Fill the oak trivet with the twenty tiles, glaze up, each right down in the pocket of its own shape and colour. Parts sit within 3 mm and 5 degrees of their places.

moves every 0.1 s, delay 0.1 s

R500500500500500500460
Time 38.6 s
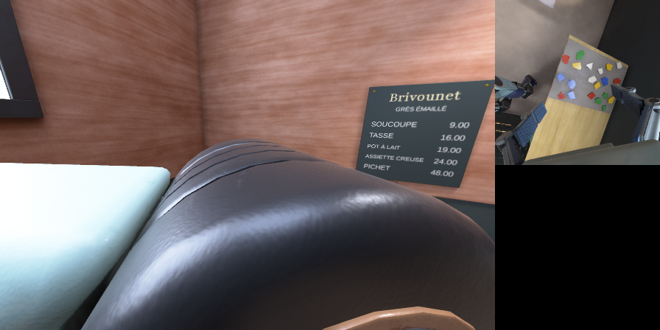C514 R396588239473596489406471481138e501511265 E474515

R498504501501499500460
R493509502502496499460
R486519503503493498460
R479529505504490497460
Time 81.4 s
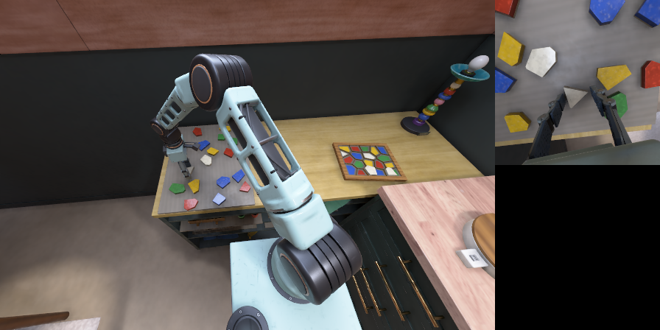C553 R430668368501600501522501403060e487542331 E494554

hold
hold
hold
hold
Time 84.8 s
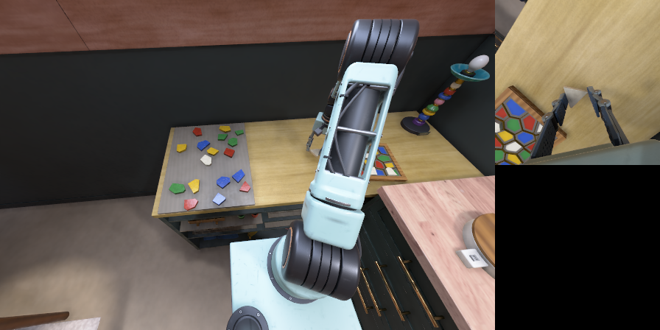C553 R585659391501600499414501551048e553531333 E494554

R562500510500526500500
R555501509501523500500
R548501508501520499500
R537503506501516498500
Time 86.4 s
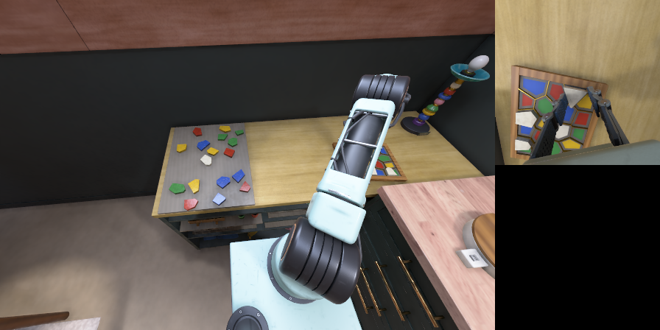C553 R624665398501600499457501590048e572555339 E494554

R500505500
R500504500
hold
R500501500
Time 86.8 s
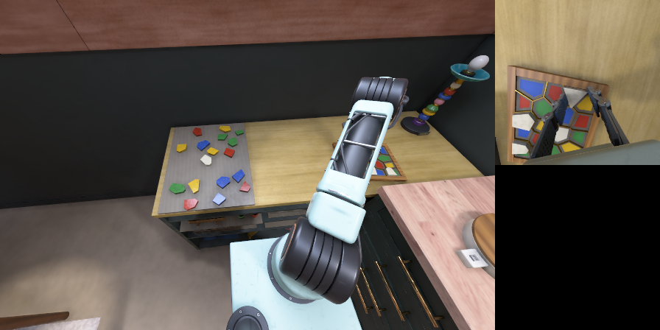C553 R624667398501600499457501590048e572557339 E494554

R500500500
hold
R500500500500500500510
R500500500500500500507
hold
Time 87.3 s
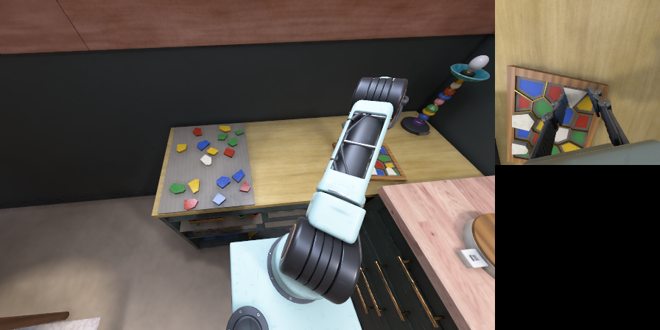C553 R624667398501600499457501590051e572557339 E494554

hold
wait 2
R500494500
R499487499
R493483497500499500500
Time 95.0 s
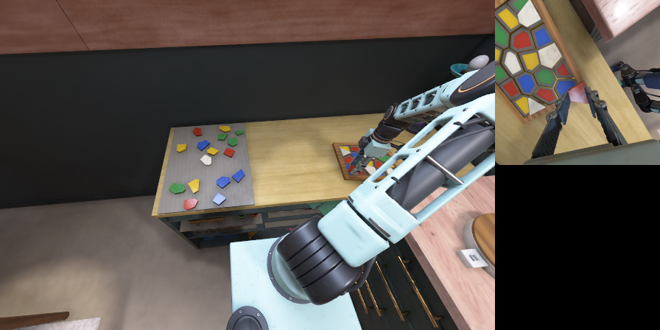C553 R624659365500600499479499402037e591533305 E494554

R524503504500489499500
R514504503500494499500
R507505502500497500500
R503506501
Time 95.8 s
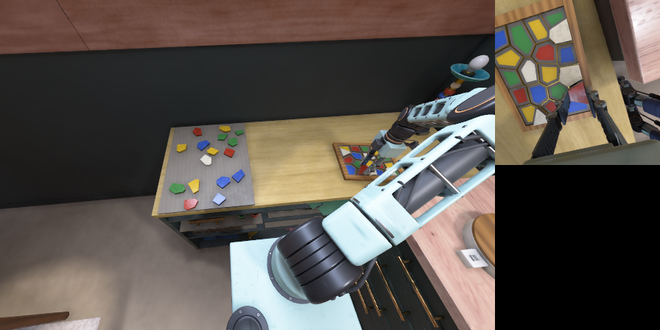C553 R636662367500600500498500400037e598542305 E494554

R500499500
hold
hold
hold
R500505500
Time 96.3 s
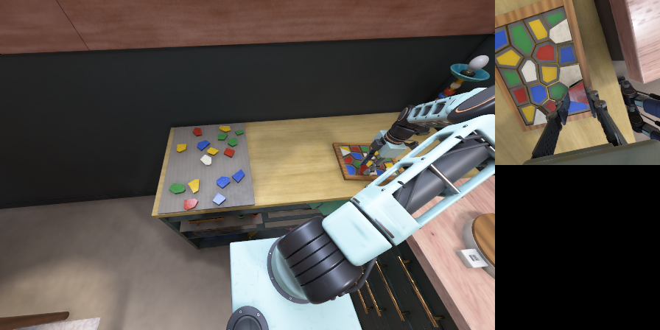C553 R636662367500600500498500400037e598541305 E494554

R499510500500501500500
R499510500
R500508500
R500506500
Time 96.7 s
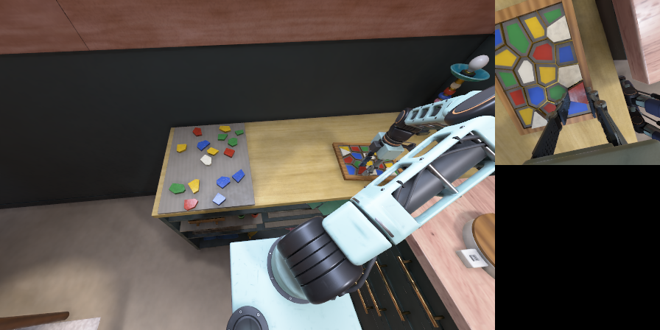C553 R636665367500600500497500400037e598543306 E494554

R500504500
R500502500
hold
hold
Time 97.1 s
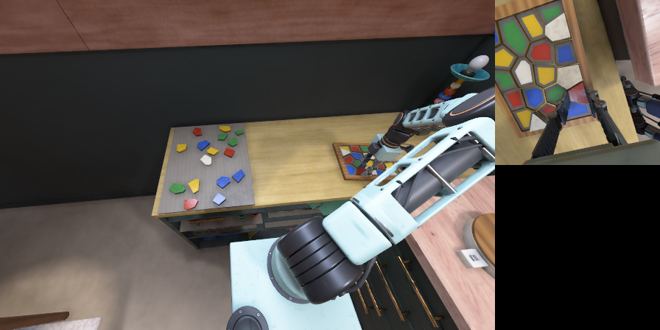C553 R636667367500600500497500400037e599544307 E494554

hold
R500500500500500500510
R500500500500500500507
hold
hold
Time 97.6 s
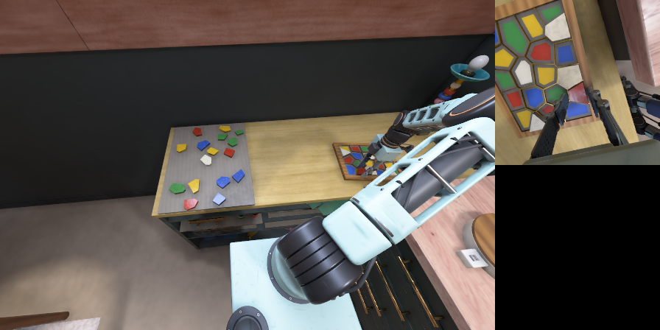C553 R636667367500600500497500400044e599544307 E494554

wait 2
R500493500
R498486500
R492483502
R483484504500502500500
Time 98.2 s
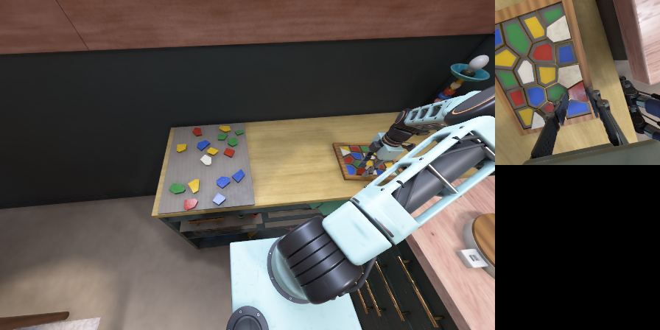C553 R636664367500600500497500400044e598542306 E494554

R469486507500503500500
R457490509499505500500
R446495512499506500500
R439498514500506501500
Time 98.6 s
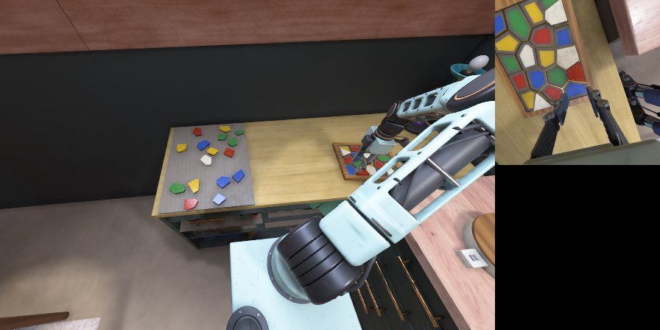C553 R624658370501600500492500400044e592534307 E494554

R437499514500506501500
R437499514500507500500
R438500514500507500500
R436500514500507501500
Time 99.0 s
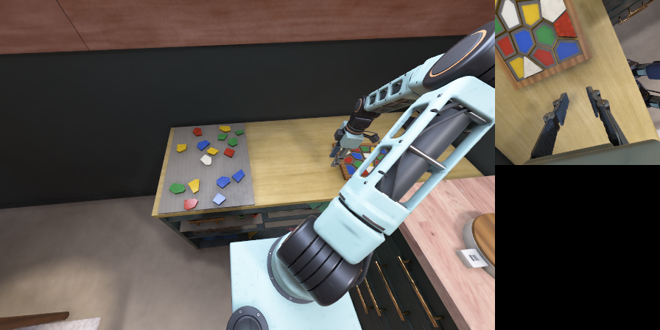C553 R597658376501600500482500402044e579527314 E494554

R437500513499507501500
R437500514499506500500
R437501514500506500500e471498515
R437500514500507501500
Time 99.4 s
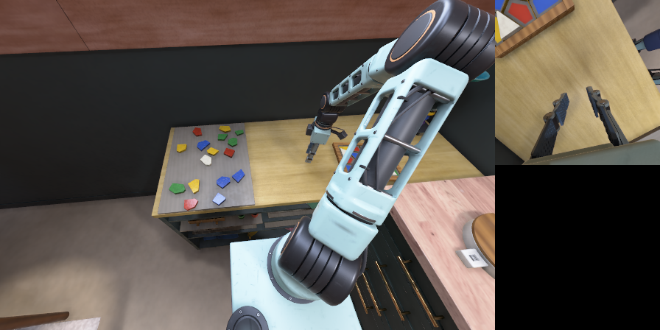C553 R569658382501600500472500404044e565524321 E494554

R438499514500507501500
R438500514500506500500
R437501514500506500500
R437500514500507501500
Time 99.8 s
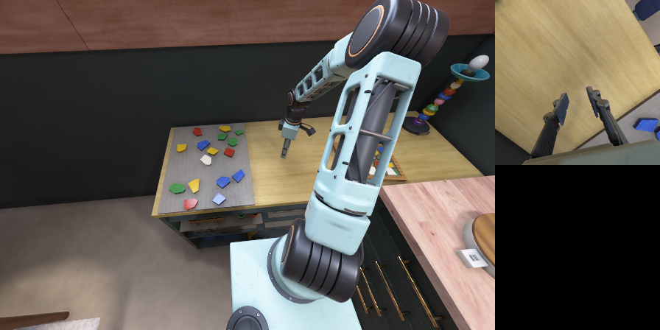C553 R542657388501600500463500407044e551524328 E494554

R439500514500507501500
R437500514501507501500
R437500513501506500500
R436500514500506500500
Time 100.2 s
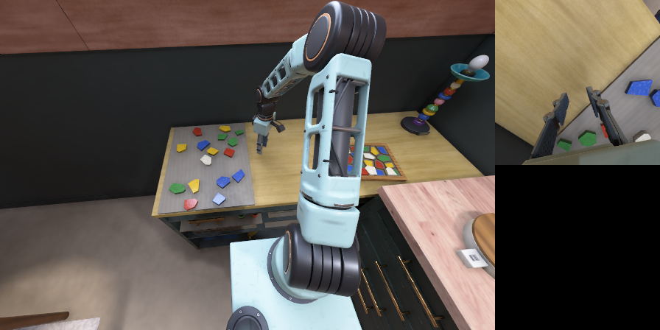C553 R514658394501600500453500412044e535527333 E494554

R437500514500507500500
R437500514500507501500
R438500514501506501500
R437500514501506501500
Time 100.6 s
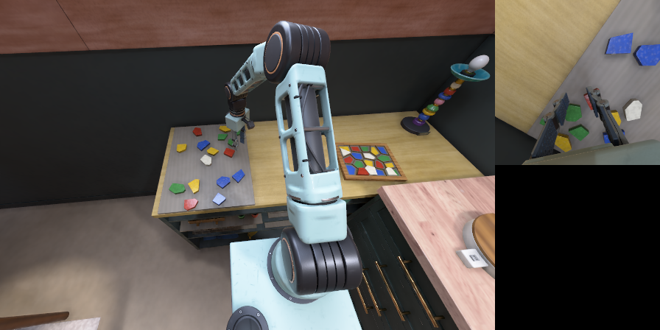C553 R487658400501600500445500417044e519534338 E494554

R437500514500507500500
R439500514500507500500
R444502513501506501500
R452503511501505501500
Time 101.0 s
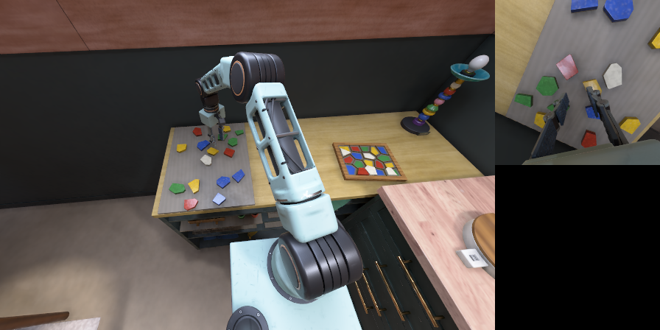C553 R460658407501600499436501423044e502547341 E494554

R465505509501504501500
R474507507
R485509504501501500500
R492510502
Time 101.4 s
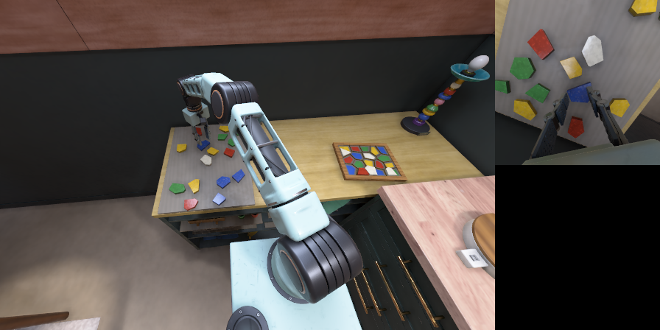C553 R443660410501600500432501427044e491562342 E494554

R497510502
R499507501
R500504501500500501500
hold
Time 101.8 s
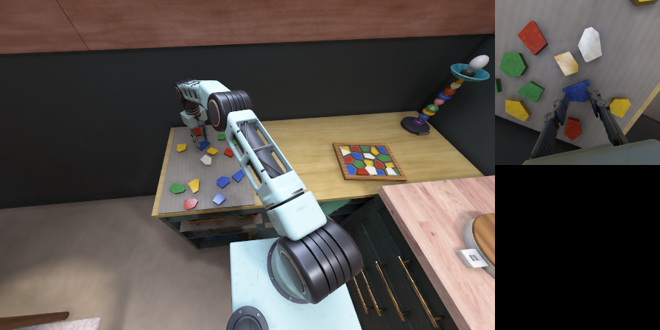C553 R441664411501600501432501427044e489566342 E494554

hold
hold
R500502500500500500533
R500505500
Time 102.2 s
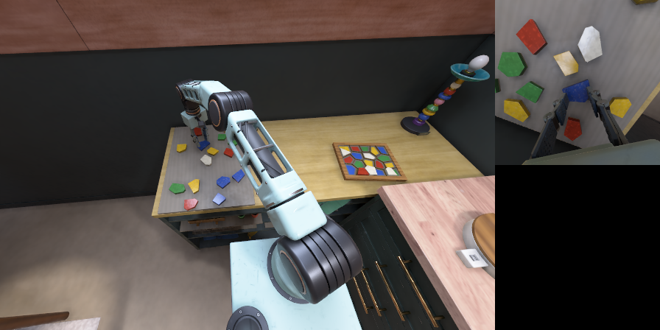C553 R441664411501600500432501427044e489567343 E494554

R500508500
R500508500
R501507500
R500505500
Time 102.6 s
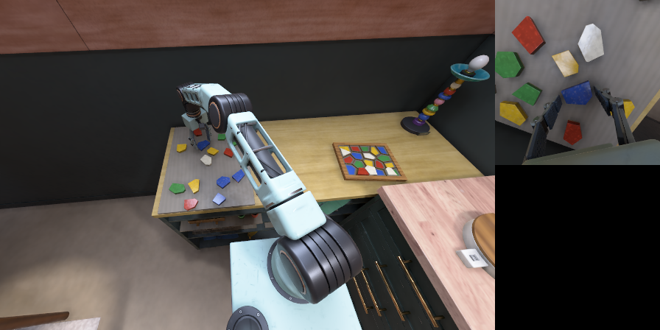C553 R441667411501600500432501427077e489569343 E494554

R500503500500501500500
hold
hold
R500500500500500500479
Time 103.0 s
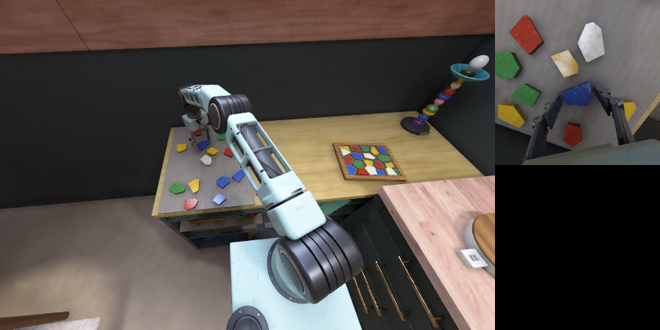C553 R441668411501600500431501428077e489569343 E494554

hold
hold
hold
hold
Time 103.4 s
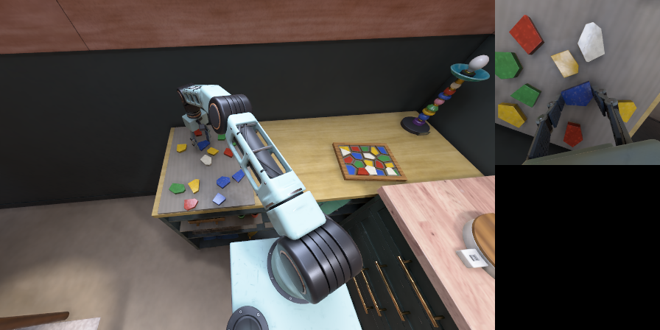C553 R441668411501600500431501428065e489569343 E494554

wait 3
R500493500
R501486500
R508482498500503500500
R517483496500506500500
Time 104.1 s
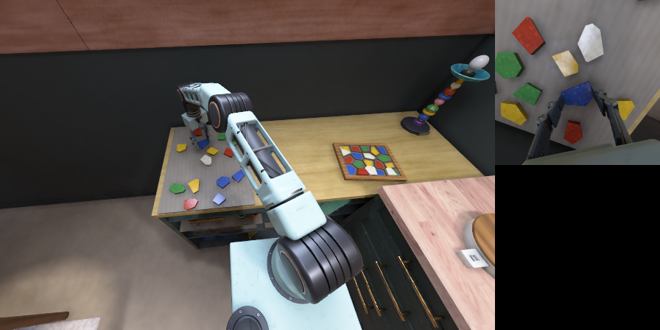C553 R441666411501600500431501428064e489567343 E494554

R529486494500511500500
R540490491500516500500
R550494489500520500500
R557496488499522500500
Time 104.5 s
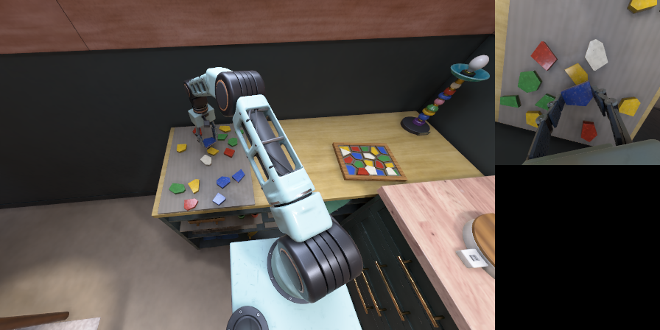C553 R453660408501600501420501440064e497552341 E494554

R559498487499523500500
R560500486499523499500
R558500487499523499500
R560500487499523499500
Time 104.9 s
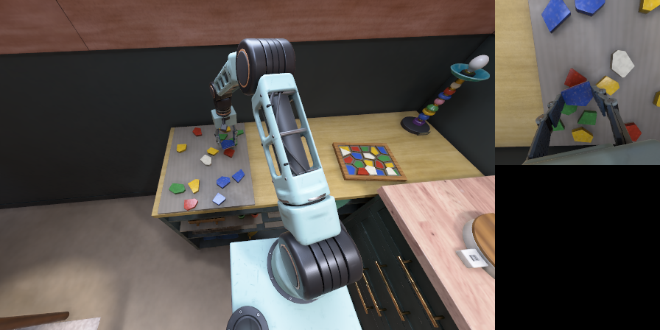C553 R478659403500600501405500470064e509537338 E494554

R560500487499523500500
R559500487500523500500e527484493
R560500487500523499500
R559499487499523499500
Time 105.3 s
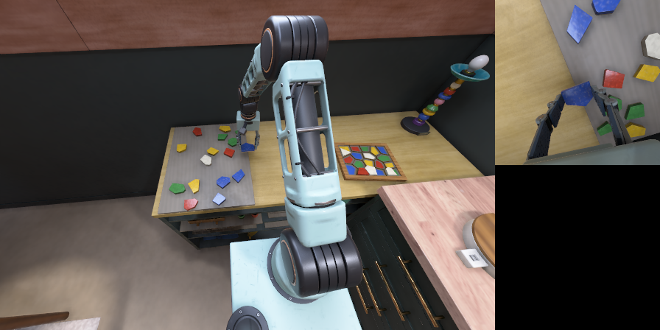C553 R504659397500600501400500505064e520529334 E494554

R558499487499523500500
R560500487500523500500
R560500488500523500500
R559500487499523499500
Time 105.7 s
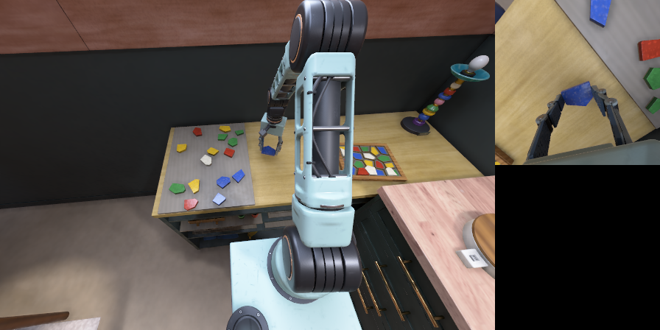C553 R530659391500600501408500539064e530524331 E494554

R560500487500524499500
R559500488500523499500
R559500487500523500500
R559500487500523500500
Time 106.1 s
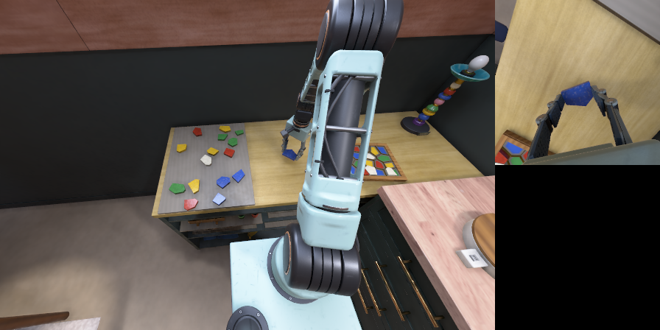C553 R556659386501600500428501569064e540523329 E494554

R559499487500523499500
R559499488500523499500
R560500488500523500500
R560500487500523500500
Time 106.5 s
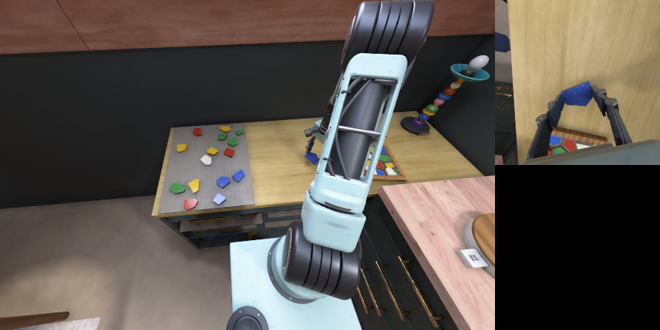C553 R582659380501600500456500590064e551525328 E494554

R559500487501523499500
R557500488500522499500
R553500489500520499500
R545501490500518500500
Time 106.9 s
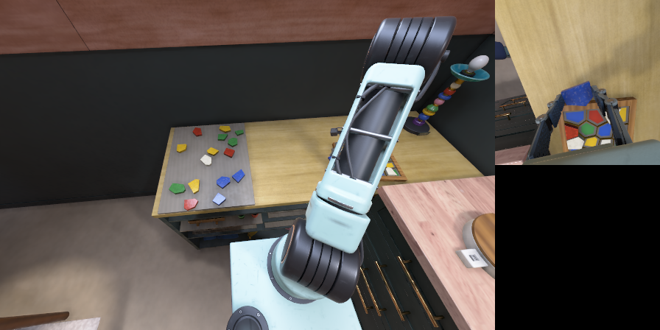C553 R608659374501600500490500599064e562529328 E494554

R535503492501514500500
R524504495501509499500
R514505497500505499500
R507505499500503499500
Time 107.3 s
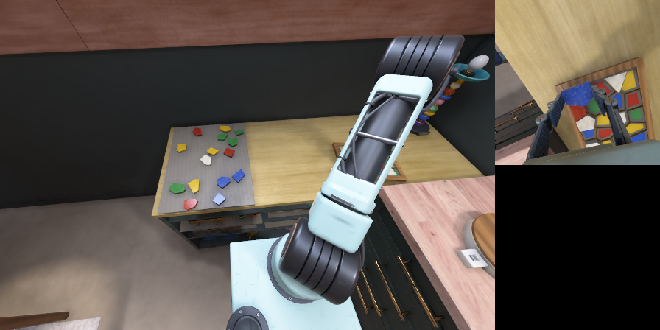C553 R624660371501600500511500599064e570535328 E494554

R503505500
R500504500500500500500
hold
hold
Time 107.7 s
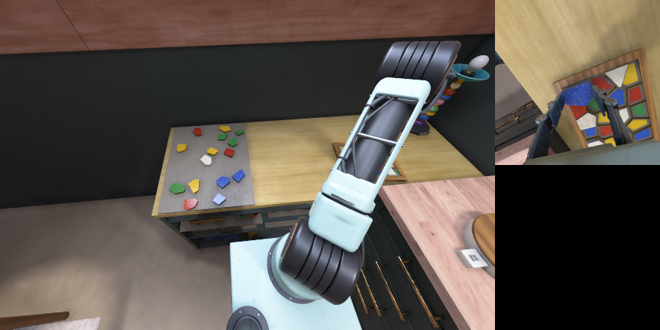C553 R626663370501600500514500599064e571536329 E494554

hold
hold
R500504500500500501500
R500508500
R501509500500500501500
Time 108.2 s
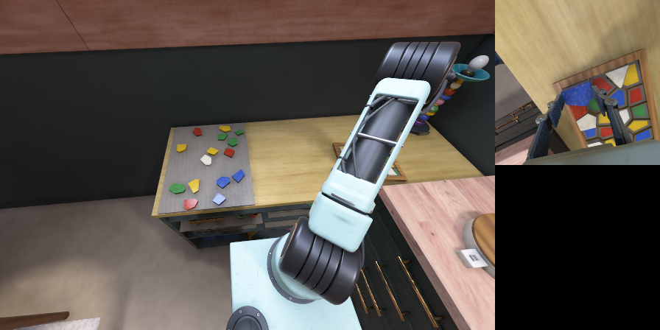C553 R626663370501600500514500599064e571537329 E494554

R500507500
R500506500
R500504500
hold
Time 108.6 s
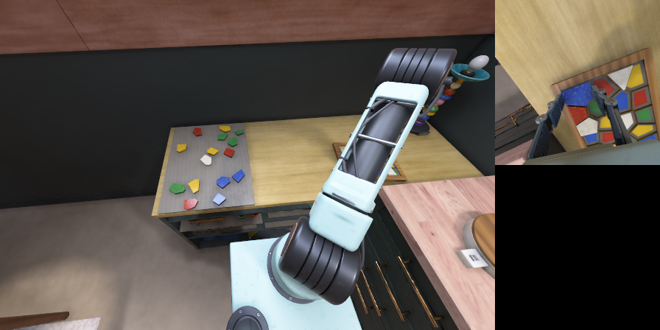C553 R626667370500600500514500599064e573539330 E494554

hold
R500500500500500500510
R500500500500500500506
hold
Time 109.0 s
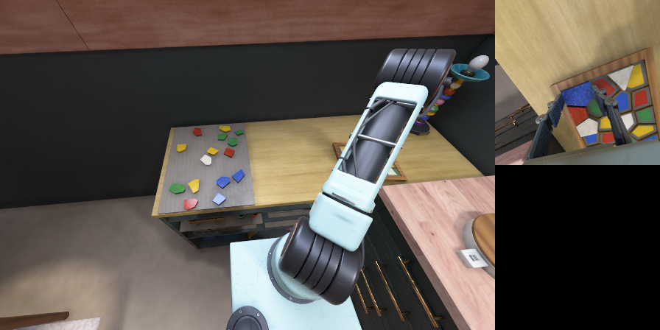C553 R626667370500600500514500599066e573539330 E494554

hold
hold
hold
R500493499
R499485500
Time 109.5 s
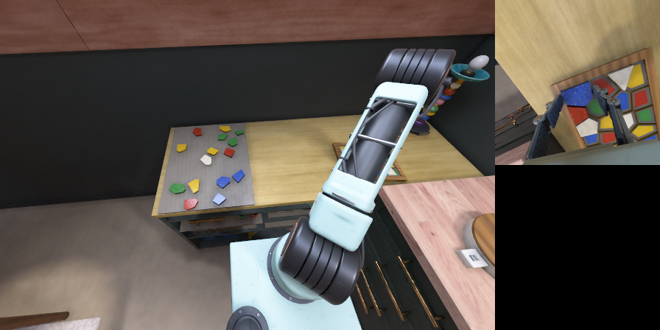C553 R626667370500600500514500599071e573539330 E494554

R493480503
R485481508500500501500
R475484515500500502500
R465489519500500503500
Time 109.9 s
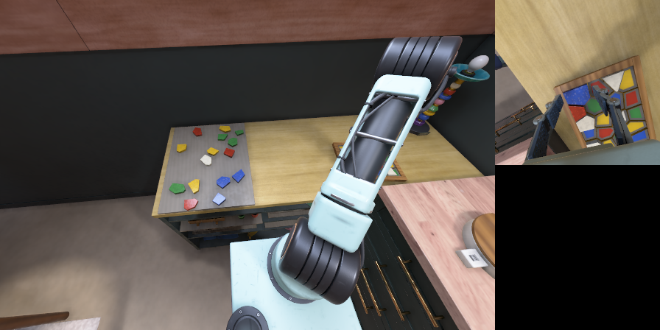C553 R621659373499600500514500599071e569535328 E494554

R454494524500501503500
R449497527500501503500
R448498528500500503500
R447499529501500503500
